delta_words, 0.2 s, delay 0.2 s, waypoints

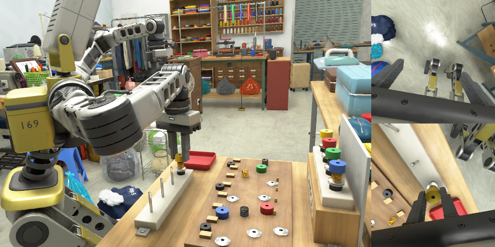R -32 301 753, 0 100 0, -81 0 58, 27. L -119 164 1263, 0 100 0, 38 0 -92, 110. Base. Camera 377, -2 27 96, 100 6 0

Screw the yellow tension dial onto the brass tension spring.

R down 1 cw 51 close 27 L right 0 B500500500
